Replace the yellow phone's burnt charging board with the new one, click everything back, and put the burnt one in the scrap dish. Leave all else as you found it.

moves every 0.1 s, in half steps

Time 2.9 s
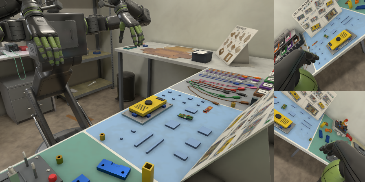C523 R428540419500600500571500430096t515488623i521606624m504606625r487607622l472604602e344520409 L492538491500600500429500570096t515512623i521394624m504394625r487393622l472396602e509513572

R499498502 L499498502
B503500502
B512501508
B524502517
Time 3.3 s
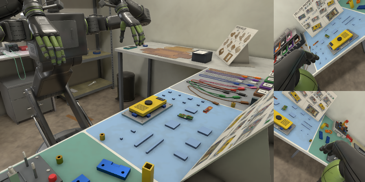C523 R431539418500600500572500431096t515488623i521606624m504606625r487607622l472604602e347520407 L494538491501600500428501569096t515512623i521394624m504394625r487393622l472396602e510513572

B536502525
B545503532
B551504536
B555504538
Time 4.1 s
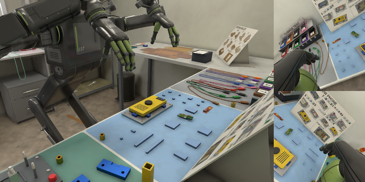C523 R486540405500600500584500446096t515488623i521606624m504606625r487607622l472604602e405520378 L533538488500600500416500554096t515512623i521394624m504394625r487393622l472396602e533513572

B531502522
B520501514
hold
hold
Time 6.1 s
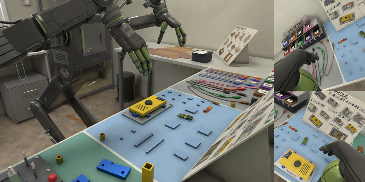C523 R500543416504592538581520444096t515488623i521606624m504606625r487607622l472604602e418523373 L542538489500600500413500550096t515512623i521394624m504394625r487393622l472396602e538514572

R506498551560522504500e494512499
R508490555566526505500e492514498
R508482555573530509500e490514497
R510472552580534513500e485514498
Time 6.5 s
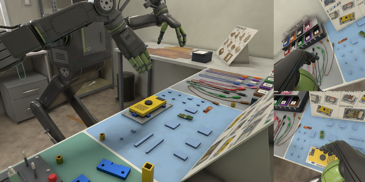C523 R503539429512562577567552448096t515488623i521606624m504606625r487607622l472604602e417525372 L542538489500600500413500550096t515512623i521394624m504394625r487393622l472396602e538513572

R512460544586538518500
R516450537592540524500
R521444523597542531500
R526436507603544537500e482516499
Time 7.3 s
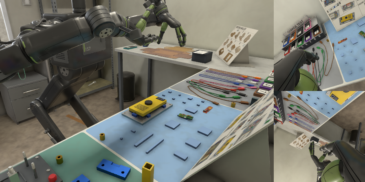C523 R517510427569454556512583554096t515488623i521606624m504606625r487607622l472604602e410533372 L542538489500600500413500550096t515512623i521394624m504394625r487393622l472396602e538513572

R533440441623534550500
R529446445617530545500
R522458457607526539500e487498499 L499498502
R517476466597522536500e491492500
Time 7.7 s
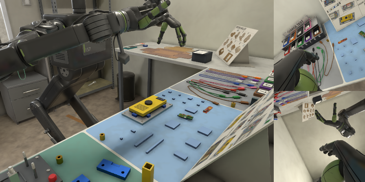C523 R524500414591458498511518598096t515488623i521606624m504606625r487607622l472604602e407534372 L542538489500600500413500550096t515512623i521394624m504394625r487393622l472396602e538513572

R515494469591522537500
R510516469588524543500
R505536471585526545500
R499554469582528546500
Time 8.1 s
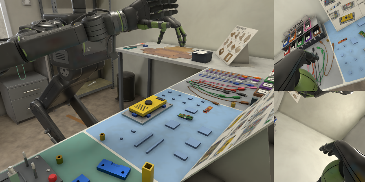C523 R526507405594501466532462587096t515488623i521606624m504606625r487607622l472604602e405531372 L542538489500600500413500550096t515512623i521394624m504394625r487393622l472396602e538513572

R490564469579530547500
R478568465576532545500
R468568459572536543500
R458564456567540540500e483502502
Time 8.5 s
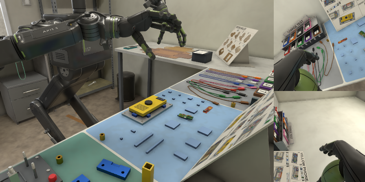C523 R521524397575552460566439545096t515488623i521606624m504606625r487607622l472604602e402529372 L542538489500600500413500550096t515512623i521394624m504394625r487393622l472396602e538513572

R448556457562544537500e483502502
R442554461557544534500e480498503
R438550468553544532500e478496502
R435546473547544531500e483496502
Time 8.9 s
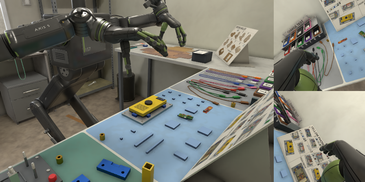C523 R507537389546583470586450495096t515488623i521606624m504606625r487607622l472604602e397529373 L542538489500600500413500550096t515512623i521394624m504394625r487393622l472396602e538513572

R433542481542542528500e485498503
R433538488537538528500
R435534493532536525500
R436526496528534525500
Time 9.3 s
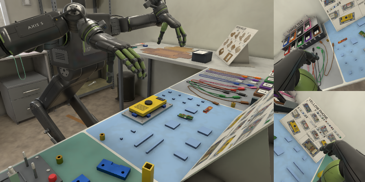C523 R492546387522596484587473459096t515488623i521606624m504606625r487607622l472604602e393529373 L542538489500600500413500550096t515512623i521394624m504394625r487393622l472396602e538513572

R441522499522530522500
R447518500519526520500
R452514503515522518500
R459510504513520514500
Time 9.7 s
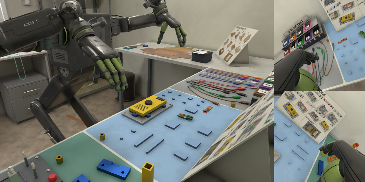C523 R480550387507600495580492441096t515488623i521606624m504606625r487607622l472604602e390527374 L542538489500600500413500550096t515512623i521394624m504394625r487393622l472396602e538513572

R466508504509516512500
R473506503506512510500
R481504501505508507500
R490500501
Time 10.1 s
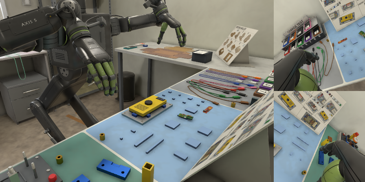C523 R475552388500600500575500434096t515488623i521606624m504606625r487607622l472604602e389527374 L542538489500600500413500550096t515512623i521394624m504394625r487393622l472396602e538513572

R496498503
hold
R499498502
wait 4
R498496503
hold
hold
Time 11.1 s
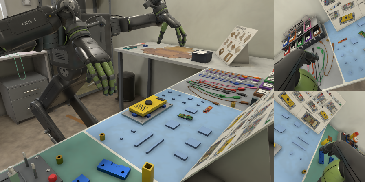C523 R475552388500600500575500434096t515488623i521606624m504606625r487607622l472604602e389527374 L542538489500600500413500550096t515512623i521394624m504394625r487393622l472396602e538513572

hold
Rm500498500
Ri498500500m500481499r500489501l500498501
Ri496500500m500456485r500458494l502476507
Ri495500500m502445462r502437467l506446496
Rm502460457r503450448l507440468
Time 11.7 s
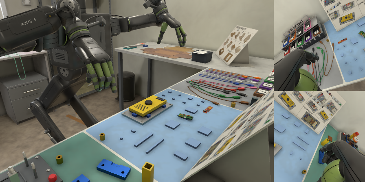C523 R475552388500600500575500434080t515488623i517606624m504560608r488561613l474575609e389527374 L542538489500600500413500550096t515512623i521394624m504394625r487393622l472396602e538513572

Ri498500500m502484470l505463455
Rm501496488l501490465
Rm500499494l500500486
Rt500501500i500499500m500500495r500501495l500501494 Lt500499500i500501500m500501500r500501500l500501500
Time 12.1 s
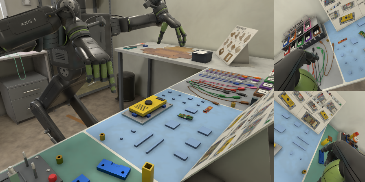C523 R475552388500600500575500434072t515488623i515605624m506543578r490539571l478538563e389527374 L542538489500600500413500550096t515512623i521394624m504394625r487393622l472396602e538513572

R501508503t500512501i500489501 L495502493t500496501i500505501m500505500r500505500l500503502
R501524503t500515501i500487501 L488510477500502500500t500495501i500505501r500505500
R503550502t500513499i500485495 L478524453500504500500i500503501m500500501r500504500l500503502
R505572503t500511493i500486487 L467536431500506500500t500490502i500505501m500501500r500502500
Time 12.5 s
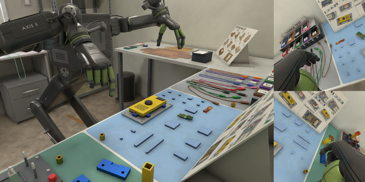C523 R476558388500600500575500434050t515502624i515590624m506544574r490540566l479539560e388528375 L539541484500600500414500551094t515507624i521399625m504398626r488398622l472399604e540514566

R507574504t500513484i500487483 L460542416500508500500t500499500i500501500m500502500
R504554505t501510485i501490489 L458542410500508500500
R503530504t501510489i501490495 L458542412498508499500e507506405
Rt501511496i501491499 L458544415498508499500m500501500
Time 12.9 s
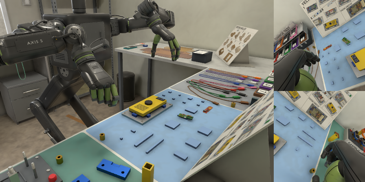C523 R477570389500600500575500434027t516517608i516574608m506544574r490540566l479539560e387531375 L531551464500600501417500556091t515506624i521401625m504399626r488399622l472400605e543516546

R498498503t501511499i502488500 L458544415498508499500
R498496503t501509500i502488500 L459544413500510500500
Rt501506500i501495500 L459544413500510500500
Rt500505500i500495500 L458544415498508499500
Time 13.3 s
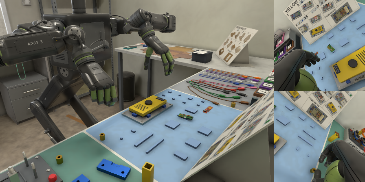C523 R477570389500600500575500434008t518529607i518561608m506544574r490540566l479539560e387531375 L522561445500600501421499562091t515506624i521400625m504400625r488399622l472400605e541520526

Rt500506500 L459546418497508501500e476524420
Rt500501498i501495498 L462550424497506501500e474524428
Rt501510493i503486491m500500498r500500498l500500498 L474556444498504499500e478528449
Rt500502500i499500500m500500501r500501500l501500500 L484566468498504499500e486536472
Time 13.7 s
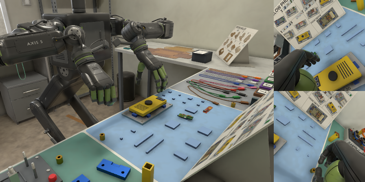C523 R477570389500600500575500434000t518535604i519554605m506544573r490540566l478539559e387531375 L514572429500600501424500565091t515506624i521400625m504400625r488399622l472400605e535525511

Ri499503502m500500501 L493560487
Ri499507504r500500501l500500501 L498550499
Rt500499501 L501532503
L501512503
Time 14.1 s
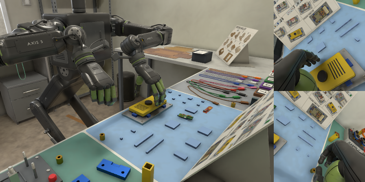C523 R477570389500600500575500434000t518536606i519558607m506544574r490540566l479539560e387531375 L513583427500600500425500566091t515506624i521400625m504400625r488399622l472400605e534532509

hold
hold
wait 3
L500494504
hold
